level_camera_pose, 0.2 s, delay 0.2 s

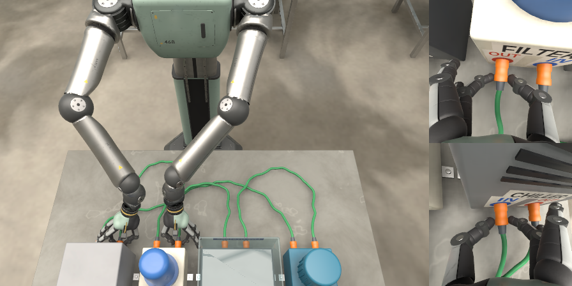R -368 1227 292, -34 79 -51, -92 -38 2, 22, tips 0 -19 144, 23 88 141, 0 21 147, -23 77 146. L -152 1228 293, 1 84 -54, -100 0 -2, 21, tips 0 21 144, 23 -77 145, 0 -18 146, -23 -78 145. Base. Camera 1286, -1 86 50, 100 1 0
R408807323466579449408462502022t500500500i500500500m500500500r500500500 L462807323501584446400500498021t500500500i500500500m500500500r500500500 B500500500

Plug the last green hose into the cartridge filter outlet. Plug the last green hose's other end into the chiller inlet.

R411795328468580450407464502035t500493500i500512492m500505499r500516491 L462796328501584446400500498037t500508501i500485491m500492500r500483489
